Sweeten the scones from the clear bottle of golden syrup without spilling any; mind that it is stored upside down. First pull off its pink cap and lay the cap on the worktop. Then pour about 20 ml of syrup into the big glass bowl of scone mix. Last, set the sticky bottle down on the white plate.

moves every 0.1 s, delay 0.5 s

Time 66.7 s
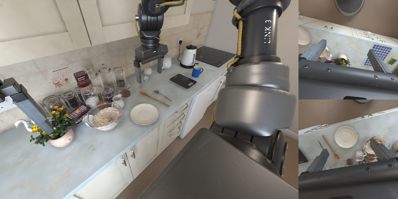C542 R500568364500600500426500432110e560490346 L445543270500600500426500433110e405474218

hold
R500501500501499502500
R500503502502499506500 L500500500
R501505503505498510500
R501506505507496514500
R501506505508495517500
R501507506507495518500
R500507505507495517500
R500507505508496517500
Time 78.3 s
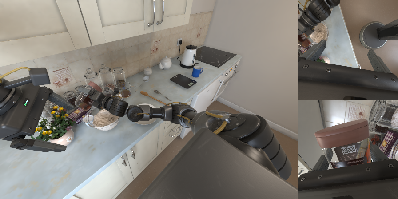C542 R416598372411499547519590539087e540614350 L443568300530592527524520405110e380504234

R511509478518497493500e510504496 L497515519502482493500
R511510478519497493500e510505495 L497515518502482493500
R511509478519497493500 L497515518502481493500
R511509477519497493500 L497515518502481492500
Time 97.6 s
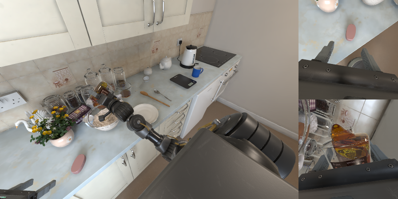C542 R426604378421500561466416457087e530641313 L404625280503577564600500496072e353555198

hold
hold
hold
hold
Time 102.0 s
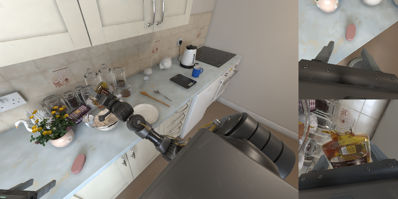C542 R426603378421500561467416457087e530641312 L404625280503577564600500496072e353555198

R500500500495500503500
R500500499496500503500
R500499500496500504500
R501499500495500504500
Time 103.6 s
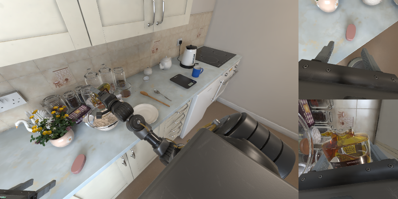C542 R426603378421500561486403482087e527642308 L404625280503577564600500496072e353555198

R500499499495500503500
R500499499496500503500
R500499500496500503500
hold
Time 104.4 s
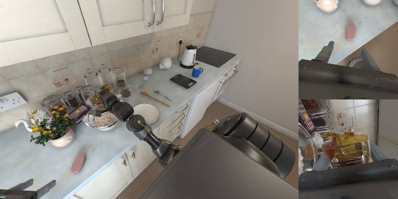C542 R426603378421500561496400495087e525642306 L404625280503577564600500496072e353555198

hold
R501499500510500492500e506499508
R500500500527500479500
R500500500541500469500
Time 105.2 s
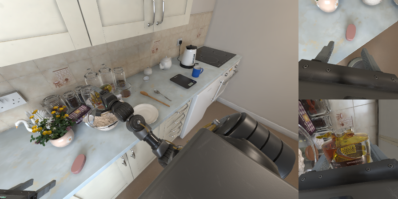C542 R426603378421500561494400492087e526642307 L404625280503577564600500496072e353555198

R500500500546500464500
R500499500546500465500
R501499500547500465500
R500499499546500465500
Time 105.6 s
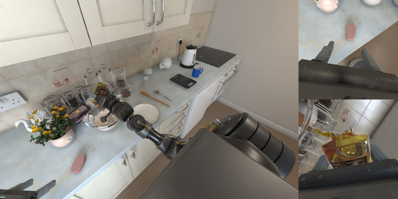C542 R426603378421500561454435440087e532640315 L404624280503577564600500496072e353555198

R500499499546500465500
R500499500546500465500
R500500500546500464500e507484522
R500500500546500464500
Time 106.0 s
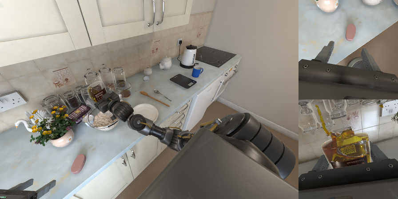C542 R426603378421500561439513422087e537636325 L404625280503577564600500496072e353555198

R501499500546500465500
R500499500546500465500
R500499500546500465500
R500499500547500465500
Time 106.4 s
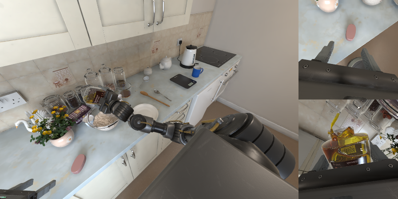C542 R426603378421500561465582455087e541631333 L404625280503577564600500496072e353555198

R500500500546500465500
R500500500546500465500
R500499500546500464500e501483516
R500499500538500471500
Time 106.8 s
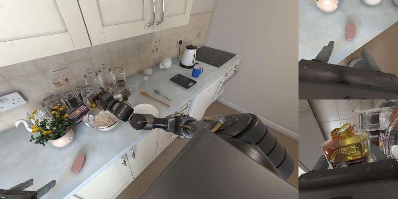C542 R426603378421500561514597518087e543624341 L404625280503577564600500496072e353555198

R500500499524500482500
R500500499512500491500
R500499500505500496500
hold
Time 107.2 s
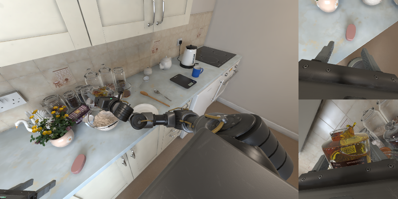C542 R426603378421500561553549569087e543619347 L404625280503577564600500496072e353555198

R501500500
hold
hold
hold
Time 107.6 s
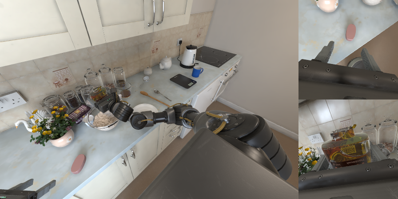C542 R426604378421500561561502579087e543615350 L404625280503577564600500496072e353555198

hold
hold
hold
hold
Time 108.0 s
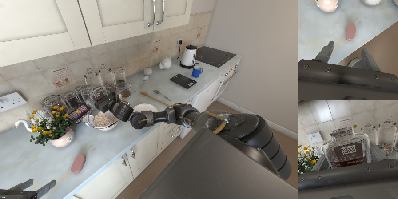C542 R426603378421500561561500579087e543615350 L404624280503577564600500496072e353555198

hold
hold
hold
hold
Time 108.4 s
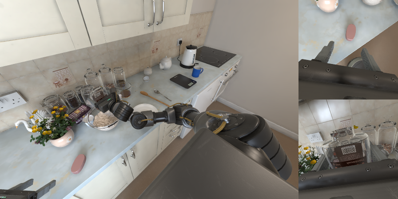C542 R426603378421500561561500579087e543615350 L404624280503577564600500496072e353555198

hold
hold
hold
R509500502
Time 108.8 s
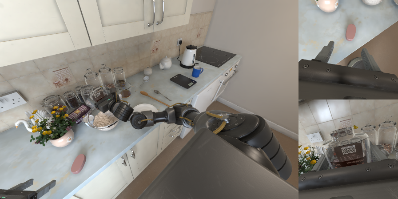C542 R426603378421500561561500579087e543615350 L404624280503577564600500496072e353555198

R519501505500499500500
R532502509500498500500
R540503511500498500500
R544504512500498500500
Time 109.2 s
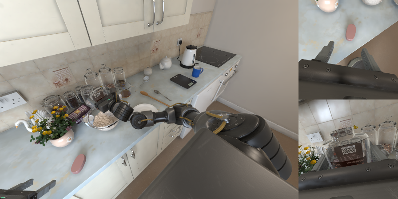C542 R426603378421500561561500579087e543615350 L404625280503577564600500496072e353555198

R544505512500498500500
R542508511500498500500
R541511511
R541514512501498500500e538478498
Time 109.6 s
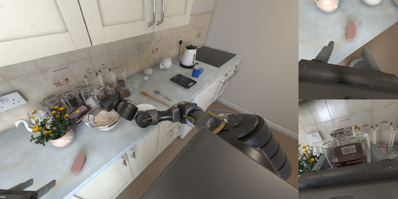C542 R433604380420500560560500580087e552612352 L404625280503577564600500496072e354555198

R540518511
R539522511500498500500
R536525510
R534526510500499500500
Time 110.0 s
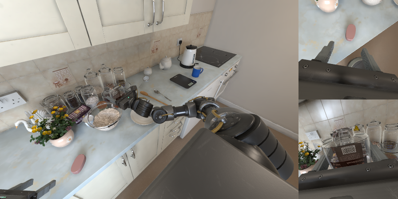C542 R451607385419501558558500581087e571605353 L404624280503577564600500496072e353555197

R531527509500499500500
R525526507500499500500
R519524505
R512521503
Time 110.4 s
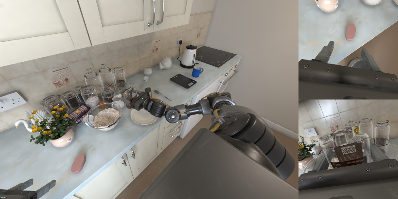C542 R468614389417500556556500583087e586597351 L404624280503577564600500496072e353555198

R507519502500500500500
R504519501
R503518501
R502516500
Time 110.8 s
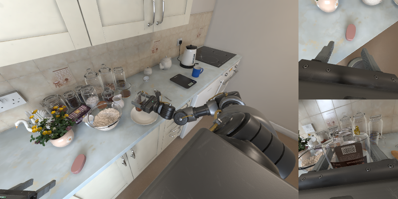C542 R481625393416500554554500584087e593594348 L404624280503577564600500496072e353555198

R501513500
R500511500
R500508500
hold
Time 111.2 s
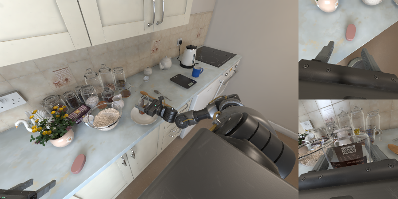C542 R484633394416500554554500584087e593598346 L404624280503577564600500496072e353555198

hold
hold
hold
R500500499
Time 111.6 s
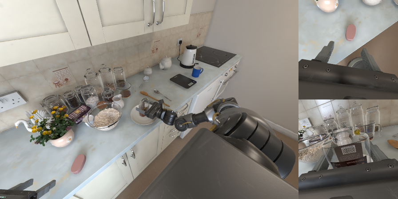C542 R485639394416500554554500584087e591601345 L404624280503577564600500496072e353555198

R500502499
R500504500
R500504500
R500500500
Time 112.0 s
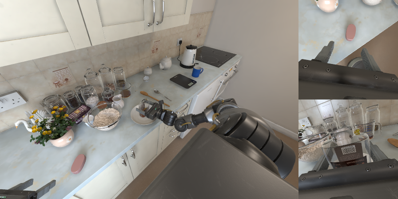C542 R485640394416500554554500584087e591602344 L404624280503577564600500496072e353555198

hold
hold
hold
hold
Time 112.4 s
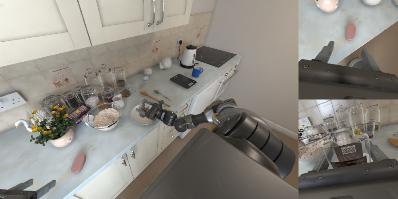C542 R485641394416500554554500584087e591602344 L404624280503577564600500496072e353555198

hold
hold
hold
R500500500500500500509
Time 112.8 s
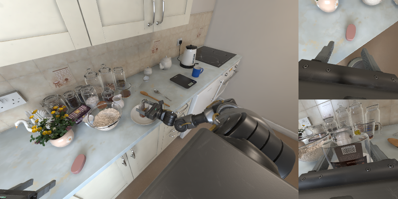C542 R485641394416500554554500584087e591602344 L404624280503577564600500496072e353555197

hold
R500500500500500500510
R500500500500500500504
hold
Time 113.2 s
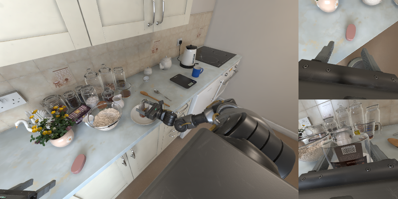C542 R485641394416500554554500584087e591602344 L404624280503577564600500496072e353555198

hold
hold
hold
hold
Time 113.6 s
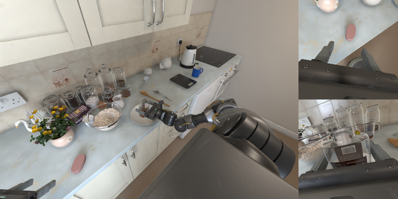C542 R485641394416500554554500584097e591602344 L404624280503577564600500496072e353555198

hold
R501500499500500500519
R502499499
R504499497
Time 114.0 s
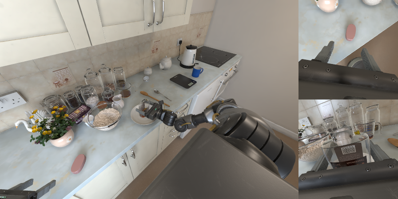C542 R485641394416500554554500584091e591602344 L404624280503577564600500496072e353555198

R507498496
R512497493
R516496490
R521495486
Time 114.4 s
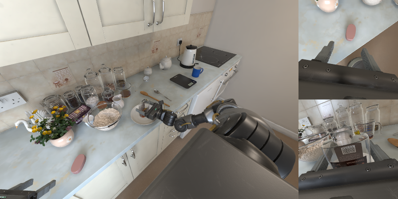C542 R485641394416500554554500584091e591602344 L404624280503577564600500496072e353555198

R525491484
R526486483
R525482484
R522479486
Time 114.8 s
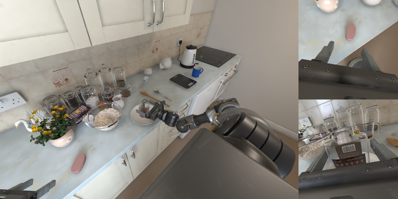C542 R488640392416500554554500584110e593601344 L404624280503577564600500496072e353555198

R519477488
R514479491
R510485493
R505492496
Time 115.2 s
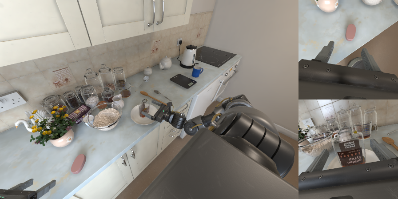C542 R498636386416500554554500584110e601594342 L404624280503577564600500496072e353555198

hold
hold
hold
hold
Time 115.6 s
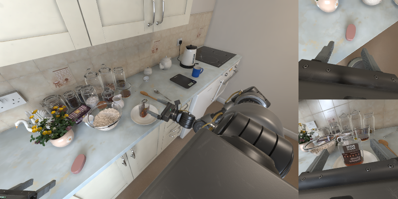C542 R506628381416500554554500584110e607583342 L404624280503577564600500496072e353555198

hold
hold
hold
hold
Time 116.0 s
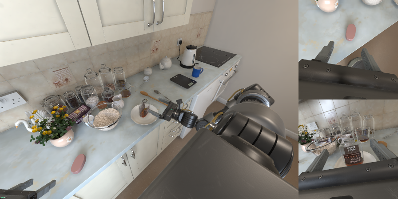C542 R507626380416500554554500584110e608581342 L404624280503577564600500496072e353555198

hold
hold
hold
hold
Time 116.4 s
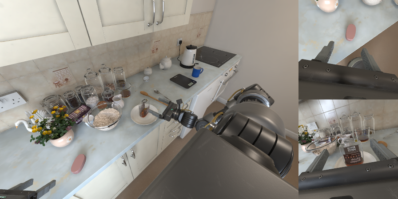C542 R507626380416500554554500584110e608581342 L404624280503577564600500496072e353555198

hold
hold
hold
hold
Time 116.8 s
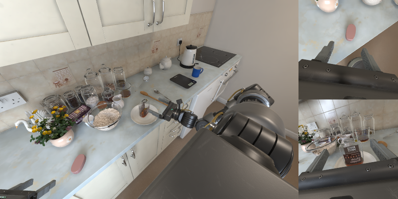C542 R507626380416500554554500584110e608581342 L404624280503577564600500496072e353555198

hold
hold
hold
hold
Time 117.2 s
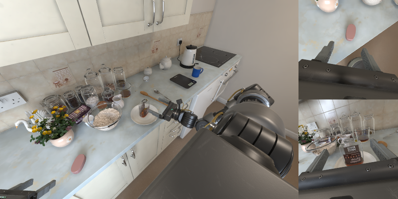C542 R507626380416500554554500584110e608581342 L404624280503577564600500496072e353555198

hold
hold
hold
hold
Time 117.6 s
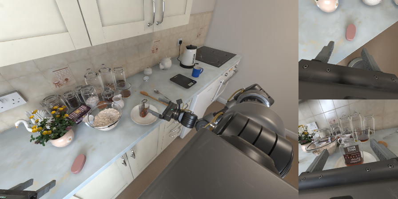C542 R507626380416500554554500584110e608581342 L404624280503577564600500496072e353555198

hold
hold
hold
hold
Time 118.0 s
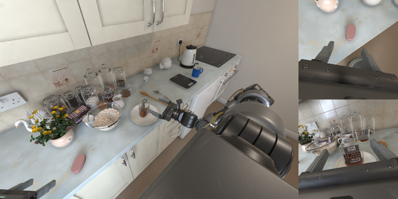C542 R507626380416500554554500584110e608581342 L404624280503577564600500496072e353555198

hold
hold
hold
hold
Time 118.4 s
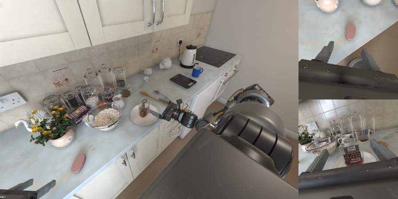C542 R507626380416500554554500584110e608581342 L404624280503577564600500496072e353555198

hold
hold
hold
hold
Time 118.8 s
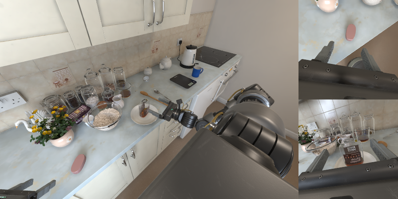C542 R507626380416500554554500584110e608581342 L404624280503577564600500496072e353555198

hold
hold
hold
hold
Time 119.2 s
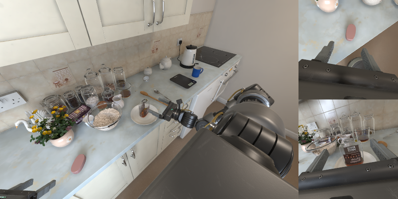C542 R507626380416500554554500584110e608581342 L404624280503577564600500496072e353555198

hold
hold
hold
hold
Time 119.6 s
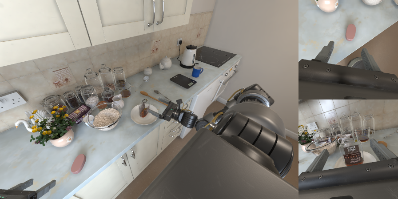C542 R507626380416500554554500584110e608581342 L404624280503577564600500496072e353555198

hold
hold
hold
hold
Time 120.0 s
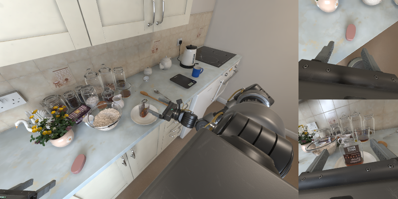C542 R507626380416500554554500584110e608581342 L404624280503577564600500496072e353555198

done
